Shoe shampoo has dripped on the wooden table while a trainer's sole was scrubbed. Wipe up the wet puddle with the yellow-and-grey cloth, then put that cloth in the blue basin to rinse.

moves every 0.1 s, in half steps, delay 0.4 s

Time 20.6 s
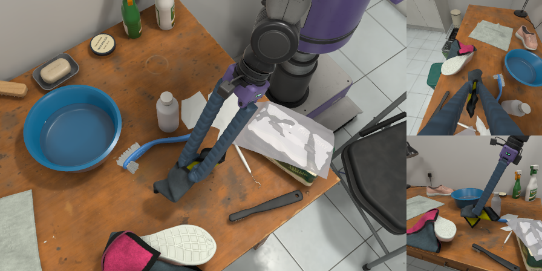C564 R500758354465590473440501580010e560568426

R411466535501514506500
R409476537501516506500
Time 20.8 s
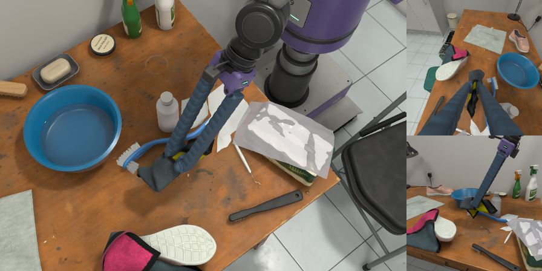C564 R491752357463589473443501582010e558565432

R407486539501516504500
R405492538501514504500
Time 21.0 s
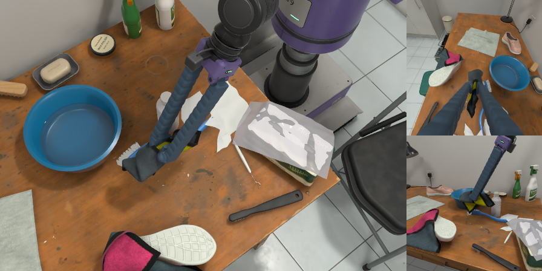C564 R482747361461588474447501585010e556562437

R407492539502514502500
R407492539501516504500
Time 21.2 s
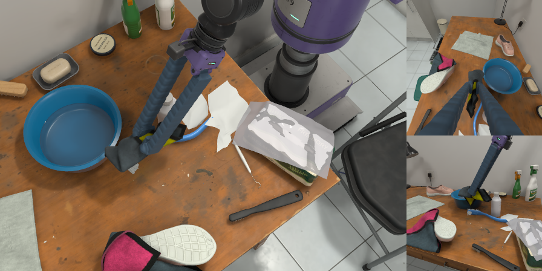C564 R472744365458588476451501587010e553562440

R405494538501516504500
R405494536499514504500
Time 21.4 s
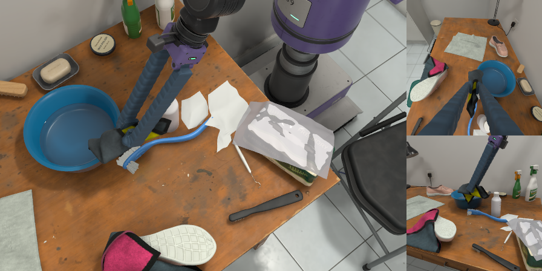C564 R462744370457587478456500590010e549563442

R407492537500514502500
R420492533499512504500
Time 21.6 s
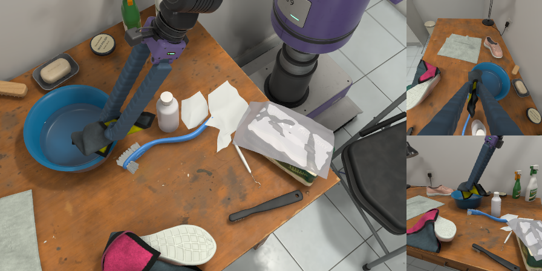C564 R451743374456587480460500592010e544564443

R438494526499508504500
R460492517501506504500
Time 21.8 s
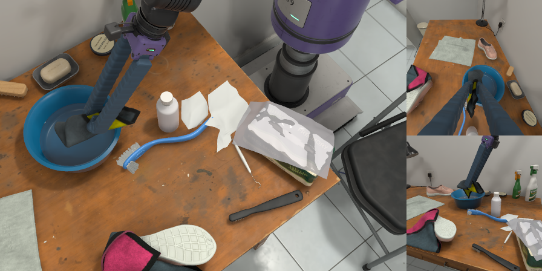C564 R441744378454587483465500594010e539566444

hold
hold
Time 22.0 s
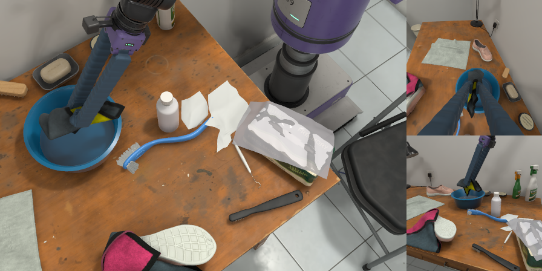C564 R431744383454587485469500595010e534568446

hold
hold
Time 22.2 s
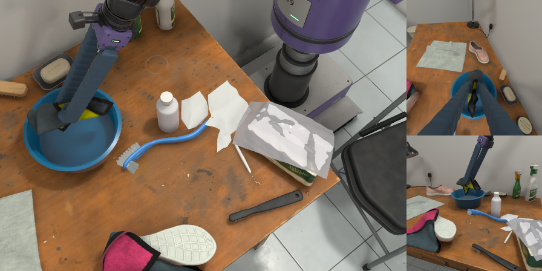C564 R425744385453587485471501596010e531570447

hold
hold
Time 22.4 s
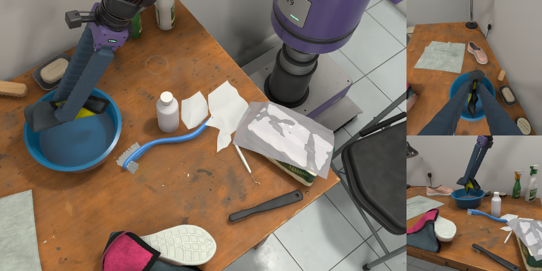C564 R424744385452587486472500596010e530570447

R500496502500502500500
hold
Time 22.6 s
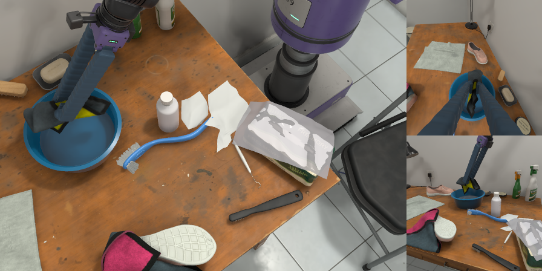C564 R424743385452586486472499596010e530570446

R502496500
hold
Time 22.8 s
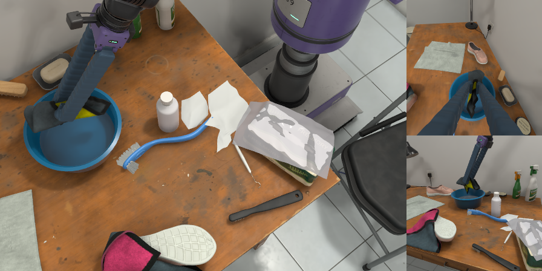C564 R424743385452586486472499596010e530570446

hold
hold
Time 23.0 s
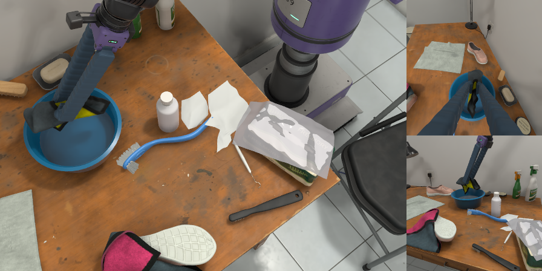C564 R424743385452586487472500596010e530570446

hold
hold
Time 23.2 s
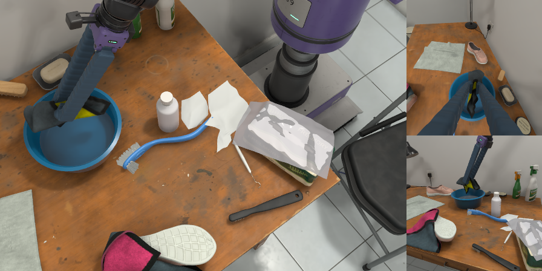C564 R424743385452586487473500596010e530570446

hold
hold
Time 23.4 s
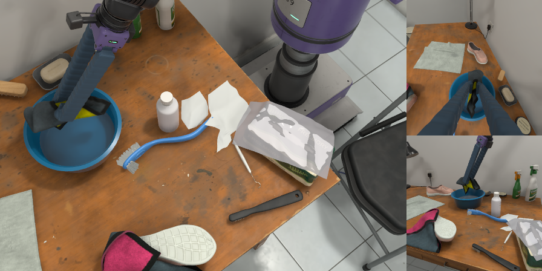C564 R424743385452586487473499596010e530570446

hold
hold
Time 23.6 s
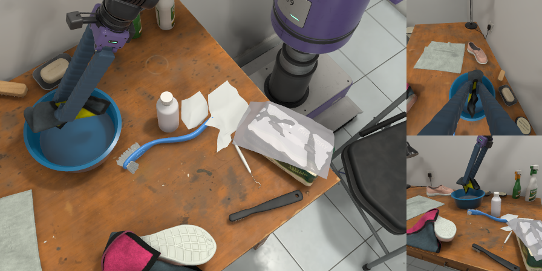C564 R424743385452586487473500596010e530570446

hold
hold
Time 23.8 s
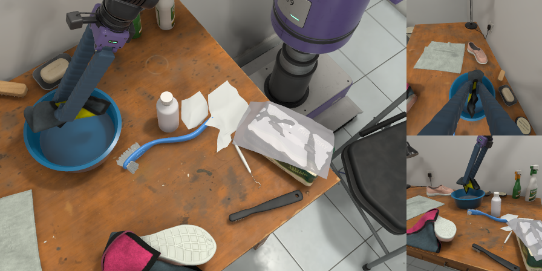C564 R424743385452586487472500596010e530570446

hold
hold
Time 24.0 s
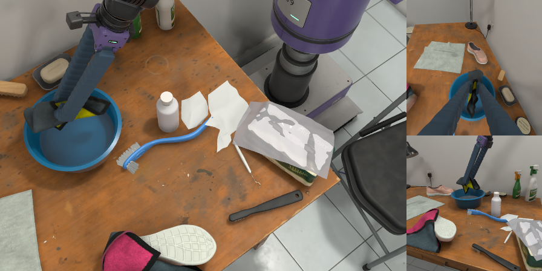C564 R424743385452586487472500596010e530570446

hold
hold
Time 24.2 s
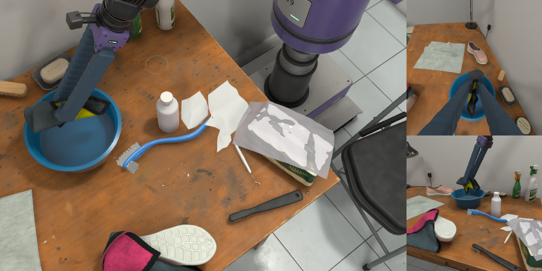C564 R424743385452586487472500596010e530570446

hold
hold
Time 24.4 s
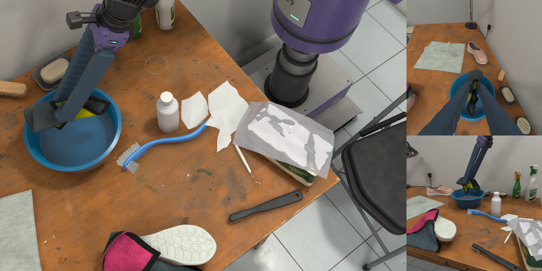C564 R424743385452586487472500596010e530570446

hold
hold
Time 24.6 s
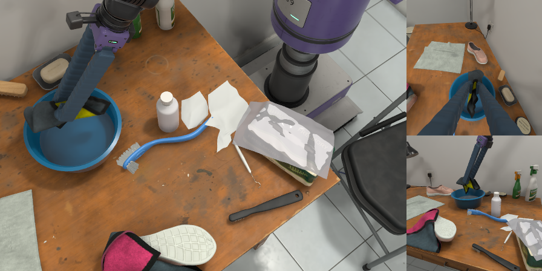C564 R424743385452586487472500596010e530570446

R524498493498506498500
R551498482497512495500
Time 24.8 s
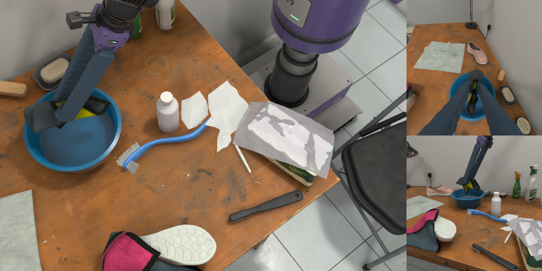C564 R424743385452586487472500596010e530570446

R575498470499516496500
R590500467499518494500
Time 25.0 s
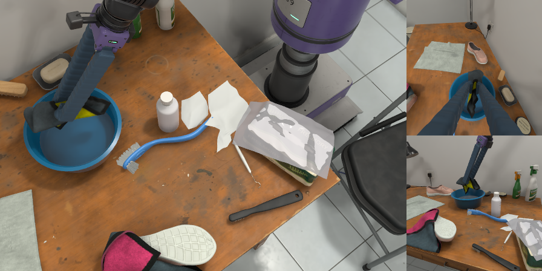C564 R424743385452586487472500596010e530570446

R595502466497520493500
R596502466497520493500
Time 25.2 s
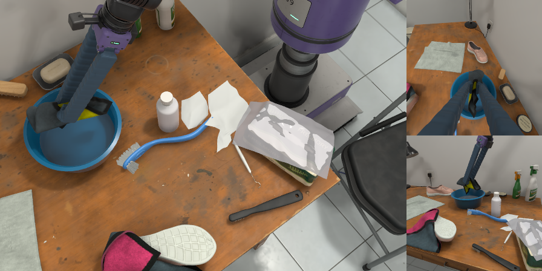C564 R427744384452587487475501597010e531570446

R596502466497520493500
R598506467497518493500
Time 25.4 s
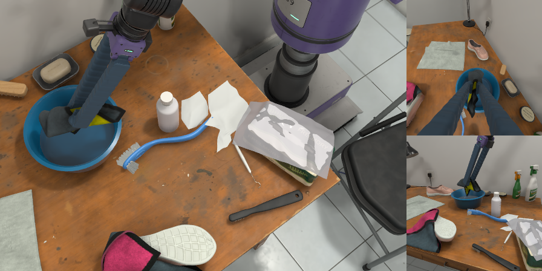C564 R436744380453587489481502598010e535569443

R598510471499518494500
R596514476499520494500
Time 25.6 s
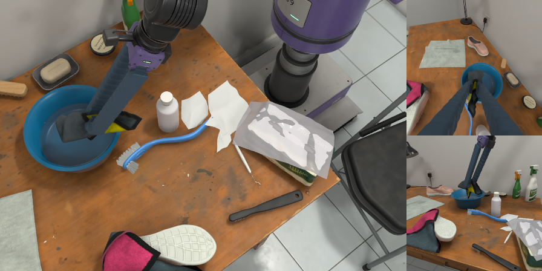C564 R446744376453588492488503599010e540568439

R598518481501520494500
R597522485501518496500
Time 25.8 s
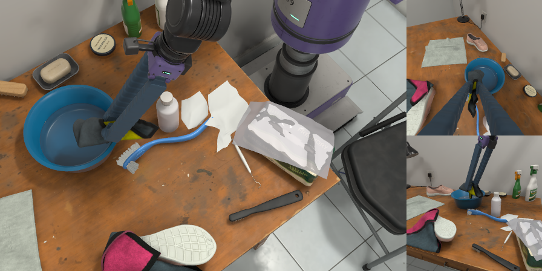C564 R456744372454589494495504600010e546568436

R596528489503520496500
R595532492503520496500
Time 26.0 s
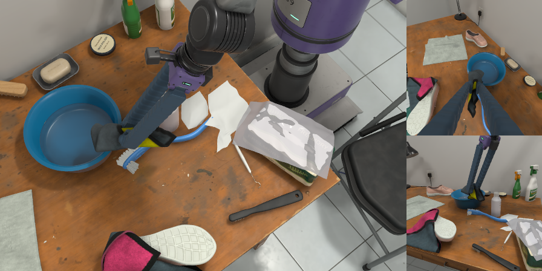C564 R467746369455589497502505600010e551568432

R595536494505520497500
R592538498504518499500
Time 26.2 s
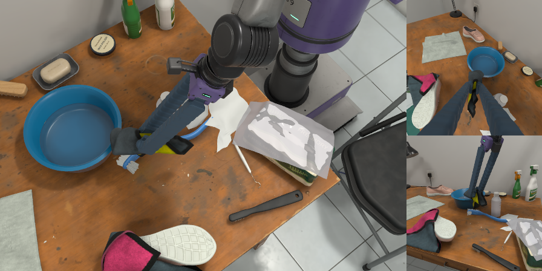C564 R477748366455589500509504600010e556569428

R586550501504518499500
R573562502504516499500
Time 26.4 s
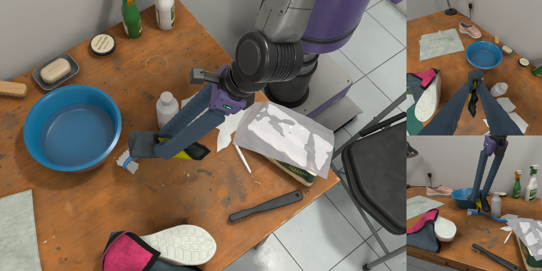C564 R488752365456590504516504599010e561570423

R549578502502510498500
R528588502
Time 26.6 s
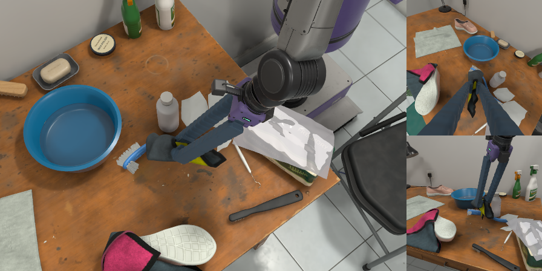C564 R495755364456589507521503598010e566573418

R514584503
R507568504
